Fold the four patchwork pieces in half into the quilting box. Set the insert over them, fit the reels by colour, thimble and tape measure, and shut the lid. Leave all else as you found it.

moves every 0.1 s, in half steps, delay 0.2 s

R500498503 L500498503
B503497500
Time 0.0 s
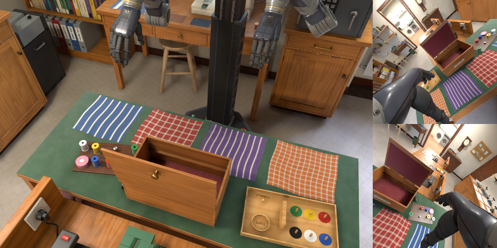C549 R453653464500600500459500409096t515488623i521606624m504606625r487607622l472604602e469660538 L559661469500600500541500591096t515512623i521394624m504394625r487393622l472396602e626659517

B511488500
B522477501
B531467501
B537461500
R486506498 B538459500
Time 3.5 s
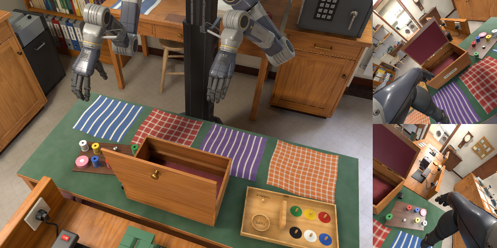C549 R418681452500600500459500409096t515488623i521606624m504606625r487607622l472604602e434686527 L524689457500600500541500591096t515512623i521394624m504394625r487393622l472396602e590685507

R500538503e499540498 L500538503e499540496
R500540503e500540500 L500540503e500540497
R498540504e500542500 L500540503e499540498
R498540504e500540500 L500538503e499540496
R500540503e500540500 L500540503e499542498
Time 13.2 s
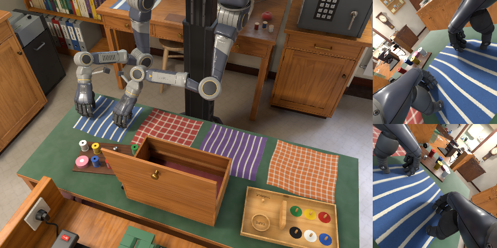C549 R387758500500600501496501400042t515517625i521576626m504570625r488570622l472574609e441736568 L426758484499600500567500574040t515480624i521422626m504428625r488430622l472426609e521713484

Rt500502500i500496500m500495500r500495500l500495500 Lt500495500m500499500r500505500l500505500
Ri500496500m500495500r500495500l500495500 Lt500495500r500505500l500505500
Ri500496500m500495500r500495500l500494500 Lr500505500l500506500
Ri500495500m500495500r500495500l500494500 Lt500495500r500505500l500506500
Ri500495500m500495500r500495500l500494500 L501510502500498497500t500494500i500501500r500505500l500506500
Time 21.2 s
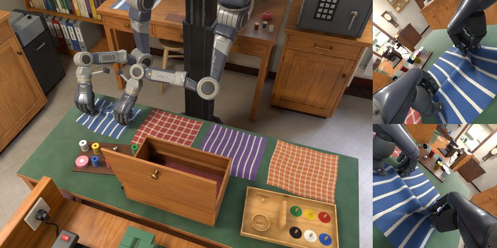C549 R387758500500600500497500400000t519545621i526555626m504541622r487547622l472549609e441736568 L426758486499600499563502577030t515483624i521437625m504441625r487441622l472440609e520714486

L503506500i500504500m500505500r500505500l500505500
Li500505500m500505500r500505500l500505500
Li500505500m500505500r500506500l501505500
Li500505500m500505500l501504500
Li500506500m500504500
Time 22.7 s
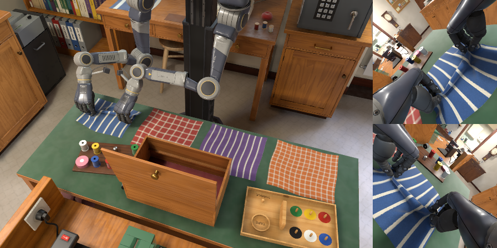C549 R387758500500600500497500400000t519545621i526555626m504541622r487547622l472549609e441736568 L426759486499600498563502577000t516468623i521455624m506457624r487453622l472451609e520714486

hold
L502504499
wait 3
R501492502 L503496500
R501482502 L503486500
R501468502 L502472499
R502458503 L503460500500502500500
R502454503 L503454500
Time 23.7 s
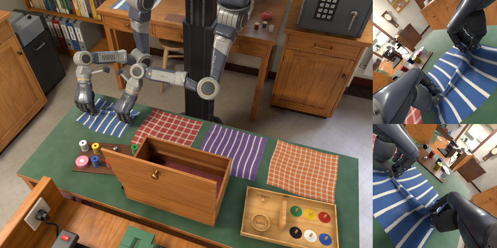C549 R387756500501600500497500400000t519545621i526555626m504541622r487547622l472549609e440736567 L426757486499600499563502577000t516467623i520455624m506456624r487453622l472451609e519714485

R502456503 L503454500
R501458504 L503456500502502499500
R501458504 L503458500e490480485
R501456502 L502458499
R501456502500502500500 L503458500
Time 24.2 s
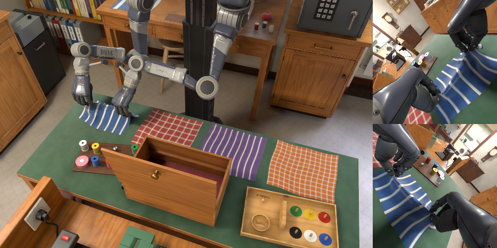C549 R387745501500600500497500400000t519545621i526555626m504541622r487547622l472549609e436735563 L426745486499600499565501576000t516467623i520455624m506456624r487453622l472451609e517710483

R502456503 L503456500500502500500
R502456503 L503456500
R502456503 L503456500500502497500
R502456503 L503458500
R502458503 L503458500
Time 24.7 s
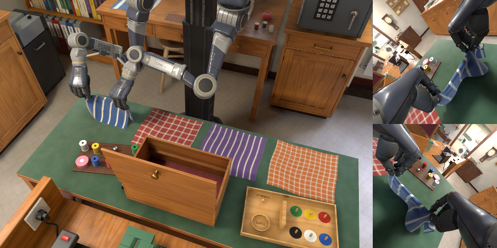C549 R387733501500600500496500400000t519545621i526555626m504541622r487547622l472549609e431733558 L426733486500600499565501576000t516467623i520455624m506456624r487453622l472451609e514705480

R502458503 L503458500e491478489
R501464502 L503466500e494480489
R501476502 L503476500500502500500
R502488503 L503486500
R501494502
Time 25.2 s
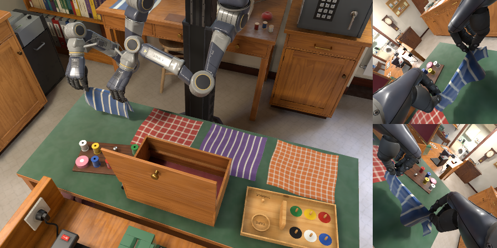C549 R387723502500600500496500400000t519545621i526555626m504541622r487547622l472549609e426730554 L426724485500600500566500575000t516467623i520455624m506456624r487453622l472451609e512701478

hold
hold
hold
hold
hold
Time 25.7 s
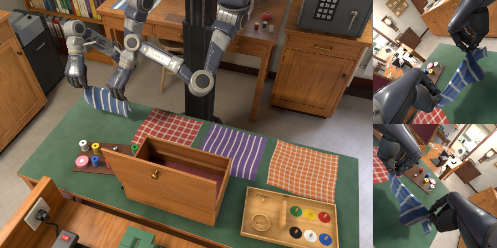C549 R387722502500600500496500400000t519545621i526555626m504541622r487547622l472549609e425729553 L426722485501600500566500575000t516467623i520455624m506456624r487453622l472451609e511700478

B500503500
B500512500
B500525500
B500539499
B500550499
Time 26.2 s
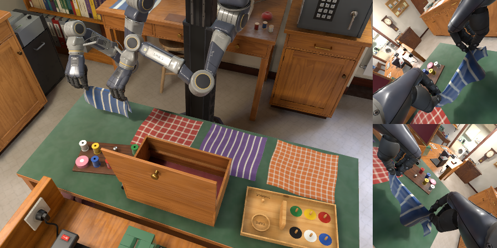C549 R388722501501600500496500400000t519545621i526555626m504541622r487547622l472549609e427729552 L427722485501600499566500575000t516467623i520455624m506456624r487453622l472451609e513700477

L512498498501500502500 B500557499
B500560500
B500560500
B500556499
B500548499
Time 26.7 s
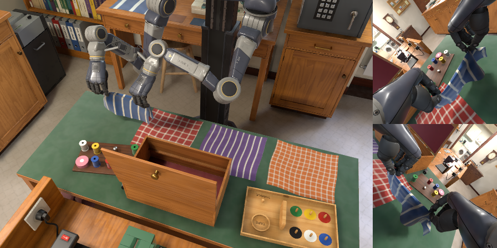C549 R417722488500600500496500400000t519545621i526555626m504541622r487547622l472549609e457729539 L456722472500600500566500575000t516467623i520455624m506456624r487453622l472451609e544700463

B500538500
B500526500
B500512500
hold
hold
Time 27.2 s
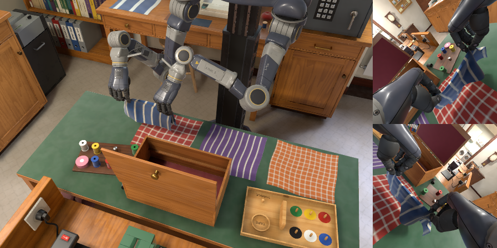C549 R436721480500600500495500400000t519545621i526555626m504541622r487547622l472549609e473729532 L475722464500600500566500575000t516467623i520455624m506456624r487453622l472451609e559700456

hold
hold
hold
L506498498
hold
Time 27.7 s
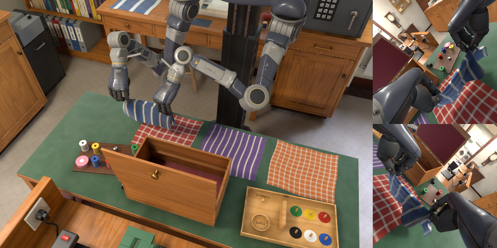C549 R435722480500600500495500400000t519545621i526555626m504541622r487547622l472549609e474729532 L474722464501600500566500575000t516467623i520455624m506456624r487453622l472451609e560700456

hold
hold
hold
hold
hold
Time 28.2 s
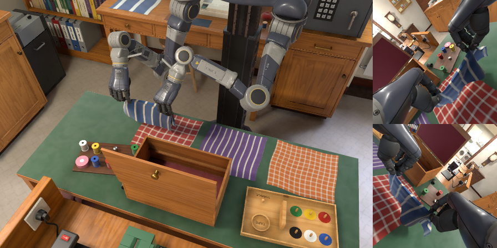C549 R435722480500600500495500400000t519545621i526555626m504541622r487547622l472549609e474729531 L474722464501600500566500575000t516467623i520455624m506456624r487453622l472451609e560700456

hold
hold
hold
R518492494 L518492494
R534484485 L534484485
R551476475500498500500 L551476475
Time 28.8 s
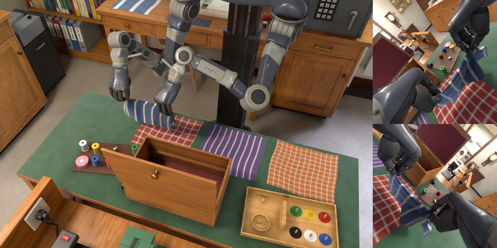C549 R436721479500600500495500400000t519545621i526555626m504541622r487547622l472549609e474729531 L475722463501600500567500575000t516467623i520455624m506456624r487453622l472451609e561700456

R561470467 L564470467
R563468463 L564468462500498500500
R560470460500498500500 L561472462e548496480
R555472457 L556474461
R550474457500498500500 L553474461
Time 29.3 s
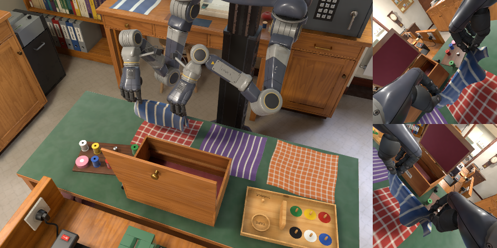C549 R451714470500600500497500400000t519545621i526555626m504541622r487547622l472549609e475728526 L490715454500600500566500575000t516467623i520455624m506456624r487453622l472451609e573701451

R548476457 L549474459
R546478456 L548476457500498500500
R542480454500498500500 L545478457
R538480455 L540482458
R535482454498498501500 L538484457e537492491
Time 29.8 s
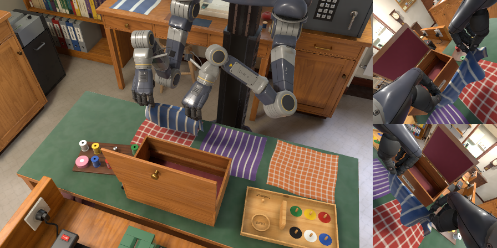C549 R463709459500600500498500400000t519545621i526555626m504541622r487547622l472549609e476724519 L502709444500600500565500576000t516467623i520455624m506456624r487453622l472451609e582701449

R532486454 L535486457
R528488452 L530486454
R525488447 L527488450
R520490438 L522490441500498500500
R515492432 L517490431
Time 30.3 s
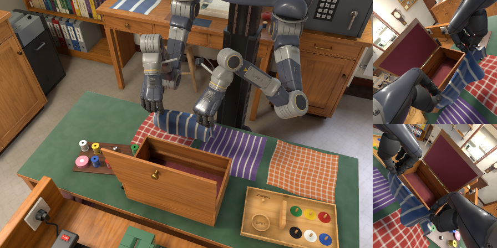C549 R472705446500600500499500400000t519545621i526555626m504541622r487547622l472549609e478719511 L511705431500600500565500576000t516467623i520455624m506456624r487453622l472451609e591700447

R510492426 L513492426
R506492424 L507494425e510480490
R499494432 L501494430
R494498441 L496498440
R488516453 L491516453
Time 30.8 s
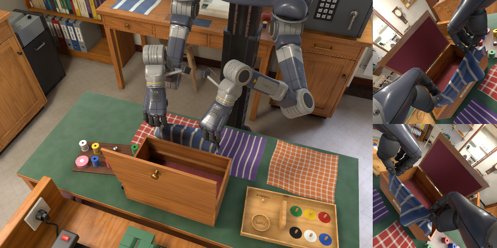C549 R475703426500600501499501400000t519545621i526555626m504541622r487547622l472549609e479711502 L515703412500600501564499577000t516467623i520455624m506456624r487453622l472451609e595697445

R486536463 L487536464
R488554479 L490554477
R493566491 L495564491
R497570500 L498568501
R498566504 L501566504e512532518
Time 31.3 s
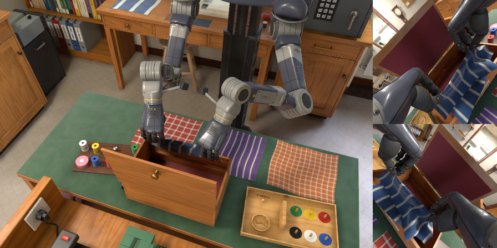C549 R473712416500600500499500400000t519545621i526555626m504541622r487547622l472549609e479709499 L513712401500600501564499576000t516467623i520455624m506456624r487453622l472451609e594697445

R499554506 L502556506
R499538506500498500500 L502540506
R499520506 L499520506i498517491
hold
hold
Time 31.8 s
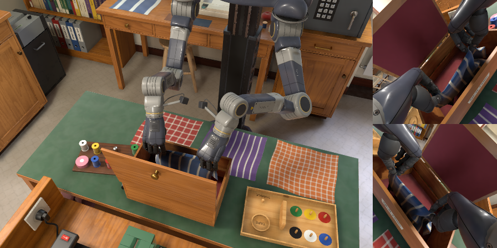C549 R473726416500600500500500400000t519545621i526555626m504541622r487547622l472549609e481716506 L513726401500600500564500577000t516467623i520454624m506456624r487453622l472451609e596705450

Lt503470487
hold
hold
hold
hold
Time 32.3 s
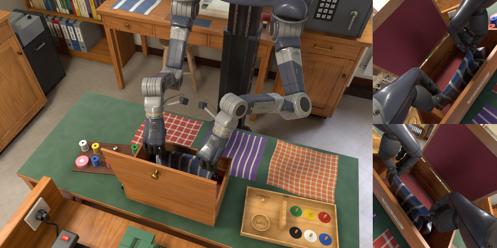C549 R473726416500600500500500400000t519545621i526555626m504541622r487547622l472549609e481717506 L513726401500600500564500577000t516466623i521454624m506456624r487453622l472451609e596705450

R501502502 L501504502
R500508500 L501508502
R498510501 L501510502
R498510501 L500510500
R497510500 L500510500
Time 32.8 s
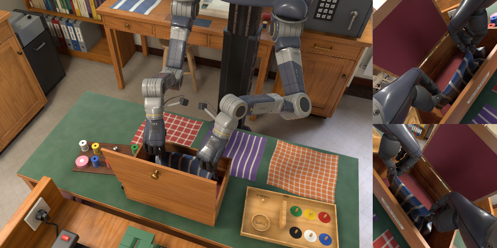C549 R473728416500600500500500400000t519545621i526555626m504541622r487547622l472549609e481717507 L513728401500600500564500577000t516466623i521454624m506456624r487453622l472451609e596706451

R497510500 L500510500
R497510500499502498500 L500510500
R499508498 L500510500500502500500
R499508498 L500510500
R498508501 L499510498
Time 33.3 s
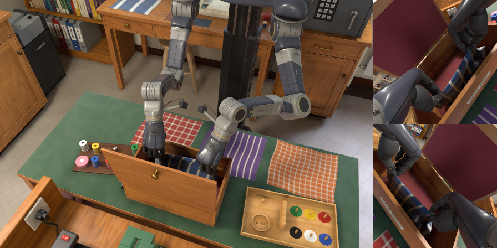C549 R473731415500600500499500400000t519545621i526555626m504541622r487547622l472549609e481718507 L512731401500600500564500576000t516466623i521454624m506456624r487453622l472451609e596707452

R498510501 L499508498
R499510498 L499508498
R498510497 L499510498
R499508498 L499510498
R497508500 L499508498
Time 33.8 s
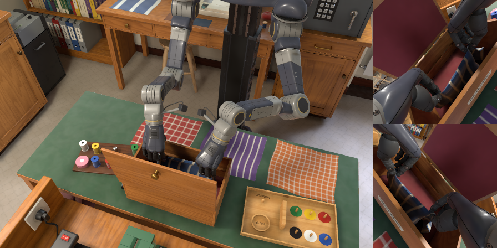C549 R472734414500600500499500400000t519545621i526555626m504541622r487547622l472549609e482718508 L512734400500600500565500576000t516466623i521454624m506456624r487453622l472451609e596708452

R499510498 L499508498
R498508497 L499508498
R498508497 L499508496
R498508497 L499508496
R498508497 L499508496
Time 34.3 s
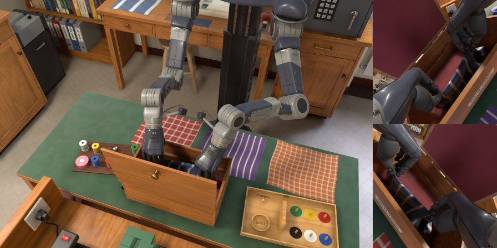C549 R472737413500600500499500400000t519545621i526555626m504541622r487547622l472549609e482718508 L511737398500600500565500576000t516466623i521454624m506456624r487453622l472451609e595708453

R498508497 L499508496
R498506497 L499508496
R496506495 L499508496
R496508495 L499506496
R496508495 L499506496
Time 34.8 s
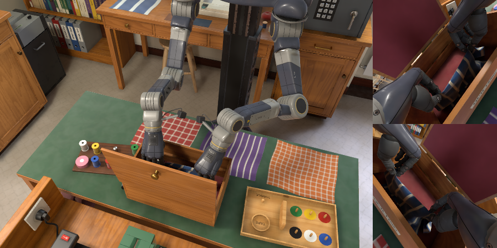C549 R471739412500600500499500400000t519545621i526555626m504541622r487547622l472549609e482718508 L511739397500600500565500576000t516466623i521454624m506456624r487453622l472451609e595709453

R499506496 L499508496
R499506496 L499508496
R496506495 L498506494
R496508495 L498506494
R496508495 L498506494
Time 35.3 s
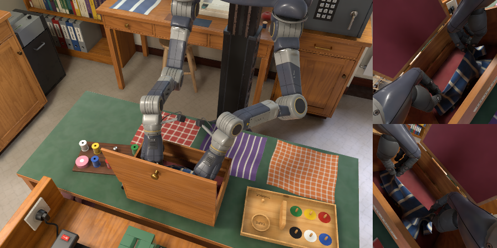C549 R470742409500600500499500400000t519545621i526555626m504541622r487547622l472549609e481717507 L510742395500600500565500576000t516466623i521454624m506456624r487453622l472451609e594709453

R496506495 L499508496
R496506495 L499508496
R499506496 L499506496
R499508496 L498506494
R496508495 L498508494
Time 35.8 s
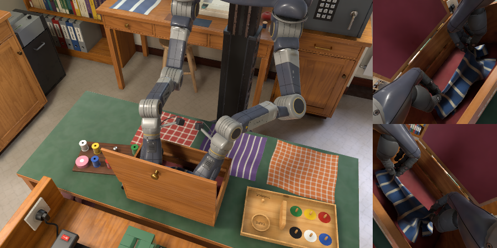C549 R470744408501600500499500400000t519545621i526555626m504541622r487547622l472549609e481717506 L510744393500600500565500576000t516466623i521454624m506456624r487453622l472451609e593709453

R496506495 L498508497
R496506495 L498506497
R496506495 L498506494
R498506494 L498506494e498490494
R499506496 L499506496
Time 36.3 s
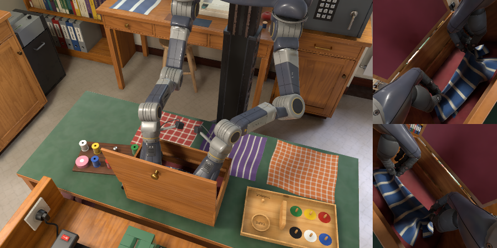C549 R469746406500600500499500400000t519545621i526555626m504541622r487547622l472549609e481716505 L509746391500600500565500576000t516466623i521454624m506456624r487453622l472451609e591708452

R499506496 L499506493
R496508495 L498506494
R496506495 L498506494
R496506495 L498506494
R498504494 L498506494
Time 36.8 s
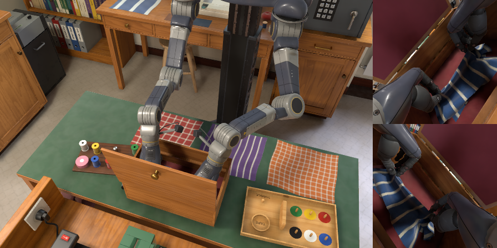C549 R468748404500600500499500400000t519545621i526555626m504541622r487547622l472549609e481714504 L508748389500600500565500576000t516466623i521454624m506456624r487453622l472451609e591707452

R498506494 L499506496
R496506495 L499506496
R496506495 L498506494
R496506495 L498506494
R496506495 L498506494
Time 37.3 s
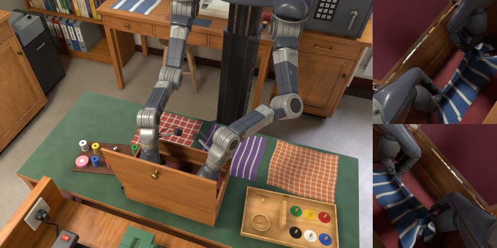C549 R467751401501600500499500400000t519545621i526555626m504541622r487547622l472549609e480713502 L507751387500600500565500576000t516466623i521454624m506456624r487453622l472451609e589706451

R496506495 L498506494
R498506494 L498506494
R498504497 L499504496
hold
R498498501
